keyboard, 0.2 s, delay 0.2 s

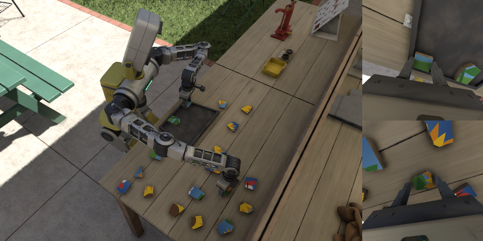R 202 1142 530, 0 100 0, 67 0 74, 65. L 31 1132 1054, 0 100 0, -44 0 -90, 43. Base. Camera 1173, 0 78 63, 100 0 0

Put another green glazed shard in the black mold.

R> f1 x24 L> f2 z10
